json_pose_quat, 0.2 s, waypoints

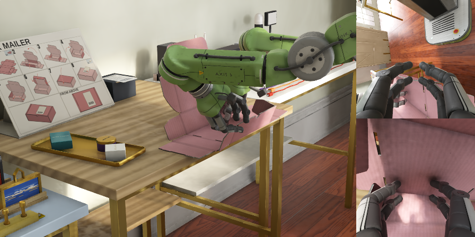R 541 -31 806, 35 8 -93, -23 97 -1, 60, tips 19 -38 147, 18 38 147, -18 38 147, -18 -38 147. L 366 168 869, -22 -67 -71, 11 70 -70, 12, tips 18 14 147, 18 -14 147, -18 -14 146, -18 14 147. Base. Camera -415 1338 1316, 61 -73 -29, -77 -64 -3
{"right": {"position": [0.541, -0.031, 0.806], "rotation": [0.184, -0.113, 0.976, 0.018], "gripper": 0.060, "thumb": [0.019, -0.038, 0.147], "index": [0.018, 0.038, 0.147], "middle": [-0.018, 0.038, 0.147], "ring": [-0.018, -0.038, 0.147]}, "left": {"position": [0.366, 0.168, 0.869], "rotation": [0.079, -0.094, -0.919, 0.375], "gripper": 0.012, "thumb": [0.018, 0.014, 0.147], "index": [0.018, -0.014, 0.147], "middle": [-0.018, -0.014, 0.146], "ring": [-0.018, 0.014, 0.147]}, "base": [0.000, 0.000, 0.000]}

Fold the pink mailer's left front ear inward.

{"right": {"position": [0.541, -0.032, 0.790], "rotation": [0.186, -0.112, 0.976, 0.020]}, "left": {"position": [0.359, 0.170, 0.868], "rotation": [0.080, -0.094, -0.913, 0.388], "index": [0.018, -0.014, 0.146], "middle": [-0.018, -0.014, 0.147]}}
